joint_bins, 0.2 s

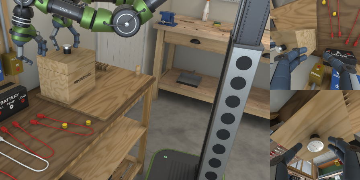R joints -29 53 38 27 -60 156, 672 182 250, -19 12 -97, -63 -78 3, 69, tips 0 -43 145, 12 43 147, -12 42 146. L joints 21 41 66 -9 -93 -127, 676 406 271, -2 -42 -91, 29 87 -41, 41, tips 0 30 145, 12 -29 146, -12 -28 146. Torso joints 753. Base. Camera 70 1191 642, 22 -86 -47, -96 -28 7

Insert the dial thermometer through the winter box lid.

128 127 134 127 123 130 140 128 128 128 128 128 128 128 128 128 128 128 128 128 128 128 83 128 128 128 128 128 128 128 128 128 128 128 128 128
